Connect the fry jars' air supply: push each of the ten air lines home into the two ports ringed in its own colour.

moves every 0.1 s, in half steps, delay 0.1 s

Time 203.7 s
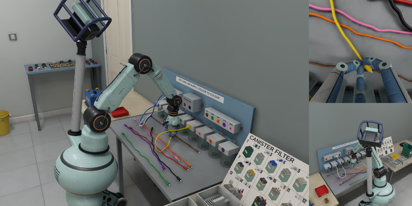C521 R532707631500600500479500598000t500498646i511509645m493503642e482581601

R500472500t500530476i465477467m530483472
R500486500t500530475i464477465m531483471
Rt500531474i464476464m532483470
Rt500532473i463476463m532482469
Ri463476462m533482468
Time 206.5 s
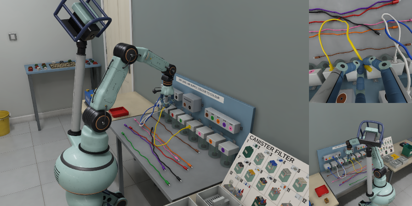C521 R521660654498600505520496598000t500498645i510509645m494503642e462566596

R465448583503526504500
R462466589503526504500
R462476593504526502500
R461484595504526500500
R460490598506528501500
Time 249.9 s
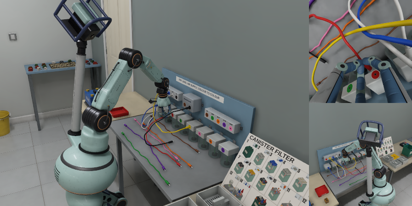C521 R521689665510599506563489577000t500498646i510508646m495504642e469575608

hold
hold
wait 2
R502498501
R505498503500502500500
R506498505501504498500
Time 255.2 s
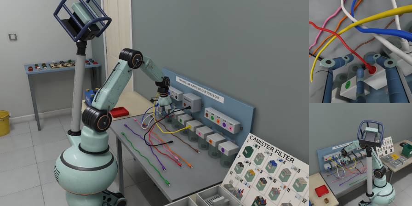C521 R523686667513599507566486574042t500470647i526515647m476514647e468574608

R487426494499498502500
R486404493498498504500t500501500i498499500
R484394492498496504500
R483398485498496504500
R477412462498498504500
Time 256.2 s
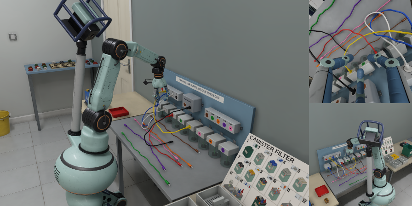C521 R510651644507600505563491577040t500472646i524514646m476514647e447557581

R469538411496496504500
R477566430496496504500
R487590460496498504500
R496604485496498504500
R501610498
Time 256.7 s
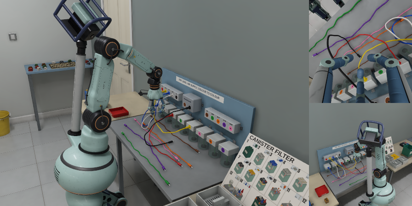C521 R504668625504600503561496579040t500472646i524514646m476514647e447557580

R500606500498498504500
R500608500498496504500
R505608498
R526598493
R547584486500500500500
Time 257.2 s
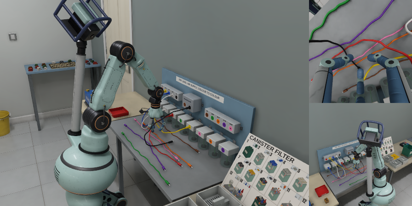C521 R505698625500600501559499581040t500472646i524514646m476514647e465566594

R572556480
R583526477
R571510480
R550504485
R526500493
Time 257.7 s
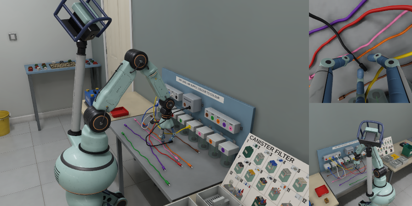C521 R523708620500600501559499581040t500472646i524514646m476514647e479575595

R507500499
hold
hold
hold
hold
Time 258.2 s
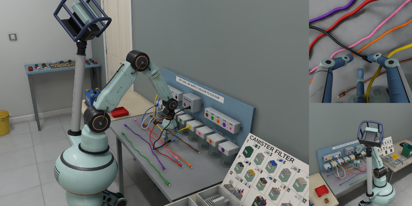C521 R525709620501600501559499581040t500472646i524514646m476514647e479576595

hold
hold
R499496502500486500500
R498494504500472500500
R496494504500466500500
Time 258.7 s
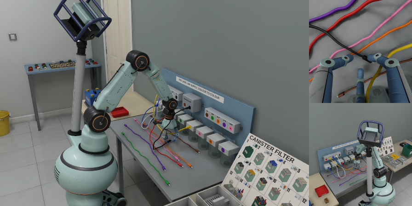C521 R525708620501600501553499585040t500472646i524514646m476514647e479575595

R496494504499466502500
R496494504499466502500
R496496504500466500500
R496496504500466500500m501501500
R496494504498470499500
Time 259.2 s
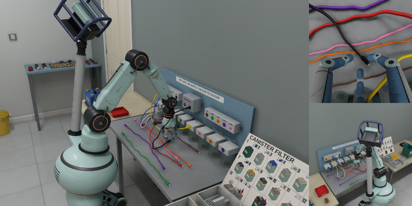C521 R524706621500600501523499597040t500472646i524514646m475513647e478574595

R496496503498480499500
hold
Rm501501500
hold
Rm501501500
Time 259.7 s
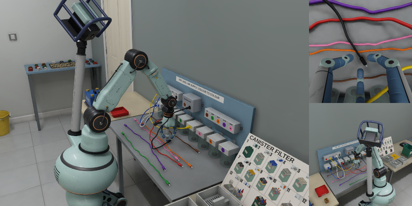C521 R524706621500600500511500599040t500472646i524514646m476514647e477574595

Rm501501500
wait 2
R502502501t500505500i496498500m504498500
R502506501
R503510499t500505500i496498500m504497500
R504510497t500504499i495497498m506497498
R504510497t500513494i483490491m518490491
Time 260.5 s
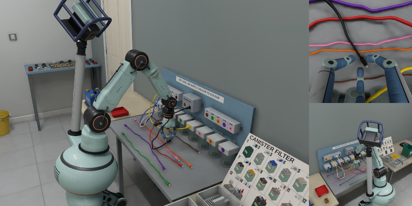C521 R524707621500600500512500599030t500477646i520512646m480511647e478575596

R503510499t500505499i494497498m506497498
R500512500t500509497i489494495m511494495
R500512500t500493503i509505505m489507505
R500510500t500492503m487508506
R502510501t500492503m485510506
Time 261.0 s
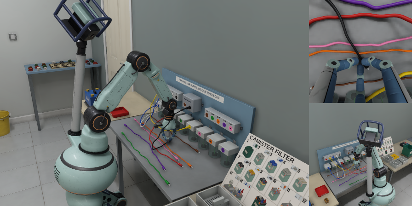C521 R525711621500600500511500599020t500481645i515509645m484509646e480577597

R500512500m490507503
R500512500
R500512500m498502501
R500510500m500500501
R500500500m501500501
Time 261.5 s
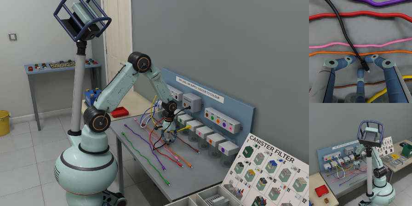C521 R525713621501600500511500599031t500478647i519511646m476514648e481578597

Rm501499500
Rm502499499
R498500499m503498499
Rm503498499
Rm503498499
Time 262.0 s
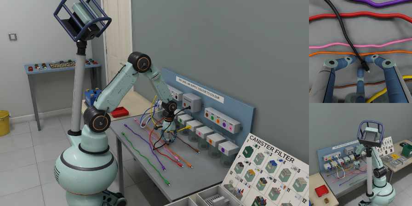C521 R525713621500600500511500599029t500478647i519511646m479512647e481578597

Rm503499499
hold
Rm502500500
hold
Rt500505500i496498500m504498500
R500502500m504497500
R500502500499500502500t500505500i496498500m504497500
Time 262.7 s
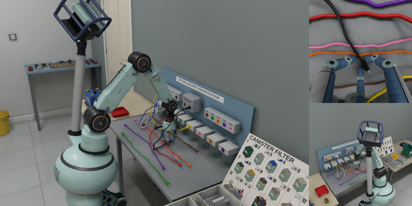C521 R525712621500600500511500599023t500481647i517510647m483510647e481578597

Rt500505500i496497500m504497500
Rt500505500i496497500m505498500
Rt500505500i498499500m505498500
Rt500505500i500500499m506498500
Rt500505500m506497499
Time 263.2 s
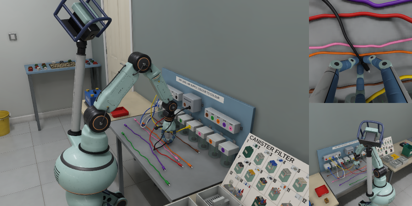C521 R525713621499600500511500599012t500488647i514507647m488506647e481578597

Rt500505500m502500499
R498502499t500506500
Rt500506500
Rt500506499
Rt500508495i491495496m509495495
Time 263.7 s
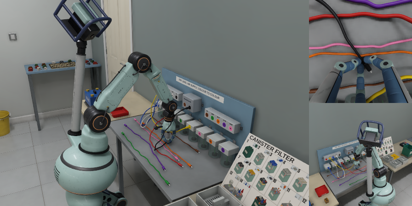C521 R524713620499600500511500599007t500495648i515509647m491506647e481578597

Rt500524483i471483479m529483477
Rt500535469i459475459m540476456
Rt500531474i464477466m535479464
Rt500526481i471480475m530482473
Rt500520486i477483483m524485481
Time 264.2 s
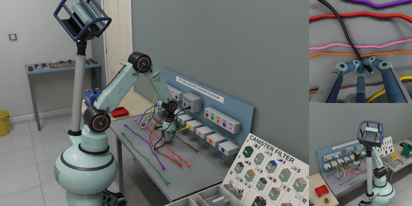C521 R524713620499600500511500599000t500498646i510509645m494505645e481578597

Rt500520487i478484484m523485482
hold
R497494496
R491486491
R484482483
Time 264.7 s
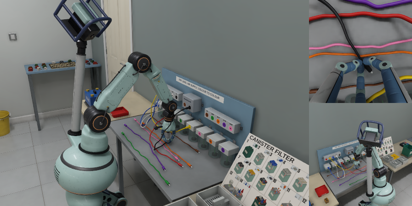C521 R524712620499600500511500599001t500497646i511509645m494504645e480577597

R478488473
R475494470t500522485i475483481m526485479
R472496466t500523484i475482480m526484478
R476488472t500520486i478484483m524486481
R482476482
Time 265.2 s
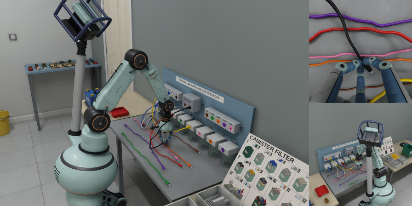C521 R518709612499600500511500599000t500497646i511509645m494504645e476572592

R491466491
R497466496
R501474498
R502486501
Rt500522485i475483481m526485479
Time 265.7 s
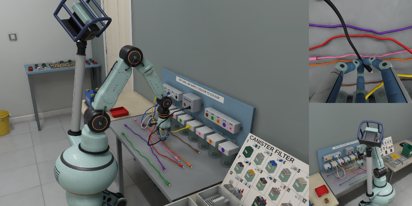C521 R516701610500600500511500599001t500497646i511509645m494504645e470568589

R500500500t500526481i471480475m530482473
Rt500529477i467478469m534480467
Rt500533472i464476463m537478460
Rt500535468i461474457m539477454
Rt500538463i459473450m541476447
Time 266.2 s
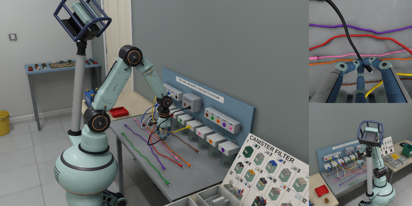C521 R516701610499600500511500599000t500497646i510509645m494504645e470568589

hold
hold
hold
Rt500537464
hold
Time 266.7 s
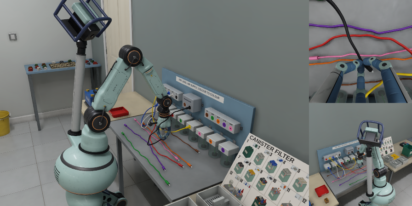C521 R516701610499600500511500599000t500498646i510509645m494505645e470568589

Rm541475448
hold
hold
hold
hold
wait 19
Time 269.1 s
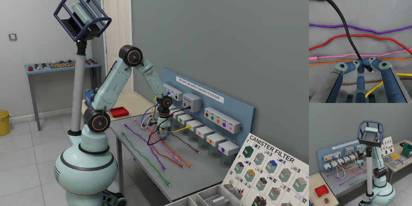C521 R516701610499600500511500599000t500498646i510509645m494504645e470568589

hold
hold
hold
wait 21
R500480504502502501500
R500458513502504501500
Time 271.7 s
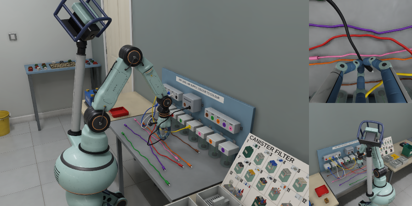C521 R516701610499600500511500599000t500498646i510509645m494504645e470568589

R500438531501510498500
R502428550501518498500
R502424564503522499500
R503428569503520499500
R503426573503522499500
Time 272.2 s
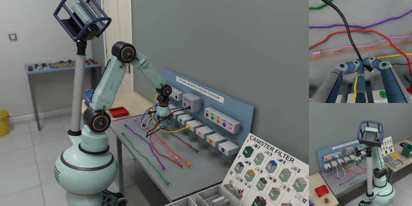C521 R516683623501600502526498597000t500498646i510509645m494504645e460562587

R503428575503522499500
R503430580503522499500
R503436580503522499500
R503442582503522499500
R503446587501522498500
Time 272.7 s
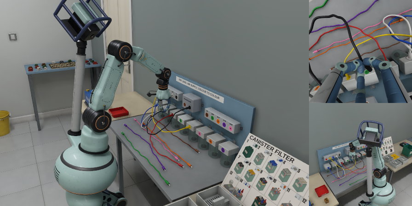C521 R517663644503600503546496589000t500498646i510509645m494504645e457562591

R504450589501522498500
R511456590504522497500
R524486577503520499500
R537514561501516498500
R541524543
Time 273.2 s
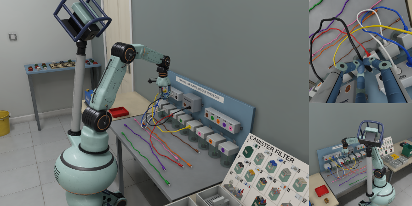C521 R521654667505600503562494578000t500498646i510509645m494505645e463569603

R535520524
R518510509t500536466i461474454m540476451
Rt500532472i464476463m536478460
R500500500t500528478i469479471m532480469
Rt500523484i474482479m527483478
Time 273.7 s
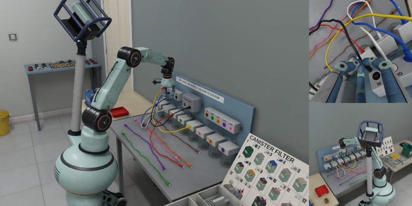C521 R526658672506600503564494577000t500497646i510509645m494504645e467573607

Rt500520487i478484484m523486482
hold
hold
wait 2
R502500501
R505498503500498500500
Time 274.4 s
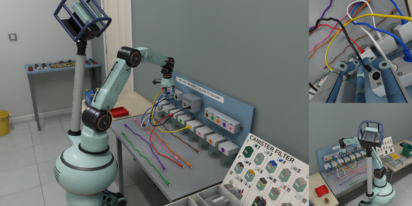C521 R526658672506600503564494577000t500497646i511509646m494504645e467573607

R509496504499496502500
R511496505499496502500
R511498505499496502500
R508496506500496500500
R508498506500496500500
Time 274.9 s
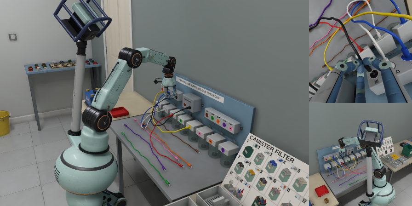C521 R529657673505600503561495579000t500497646i511509646m494504645e469575608

R509500504
R510504503
R508504502
R508504502
R505502503
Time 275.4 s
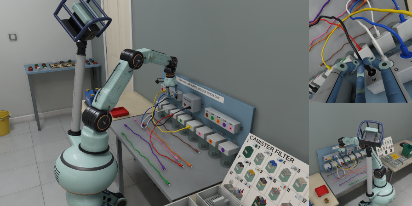C521 R531657674505600503560495580000t500497646i511509646m494504645e470577610

R505500503
R505500503t500523483i474483479m527485478
R507500504t500527479i470480473m531482471
R510498507t500531475i466478467m534480465
R513498509t500534471i463476461m537479459
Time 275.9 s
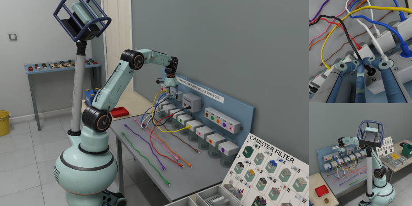C521 R532658675505600503560495580000t500496646i510508645m494503645e471578611

R513500509t500537466i460475454m540477452
R515500510t500539463i459474450m541477448
R500502500
R498502499
R501502503500500500500
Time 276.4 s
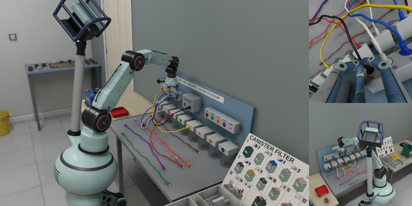C521 R533657675505600503560495580000t500496646i510508645m494503645e472579611

R501500503
hold
hold
R503500504
R506500505
R508500506
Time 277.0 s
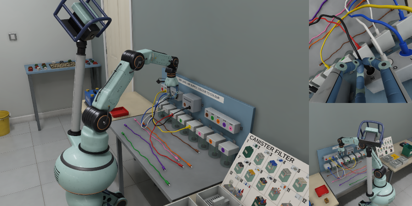C521 R533658675505600503560495580000t500496646i510508645m494503644e472579611

R512500508
R517500511
R519500512
R519502512
R520500510
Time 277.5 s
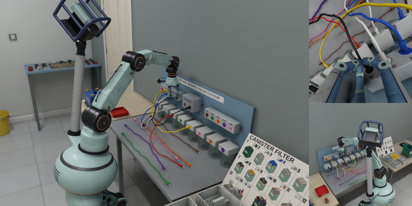C521 R534657676504600502560496580000t500495646i510506645m494501644e473581612

R523500512
R524500514t500541462
R525500513
R504502502500500500500i459479451m541482450
hold
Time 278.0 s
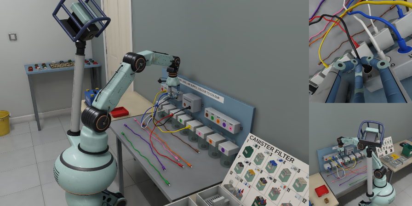C521 R535658677504600502560496580000t500492647i510503645m494498644e474581613

hold
hold
R507500504501500498500
hold
hold
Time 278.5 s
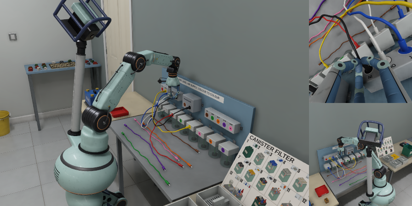C521 R534658677504600502560496580000t500493647i510503645m494498644e474581613

hold
R501498498501498498500t500541464i460480454m539482453
R494498495t500526480i472486474m527489474
R486498493501500498500t500498495i497500495m500504496
R482496491t500479500i513509502m483514503
